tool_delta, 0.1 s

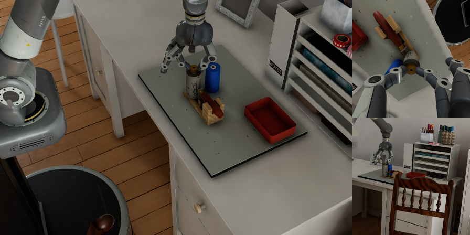R 40 900 1064, 0 100 0, -99 0 17, 19, tips 0 -22 175, 30 94 176, 0 20 177, -30 94 176. Base. Camera 1051, -1 73 68, 100 2 0

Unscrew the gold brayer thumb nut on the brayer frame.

R500500501500500489485t500530486i500500500m500454473r500500500 B500500500
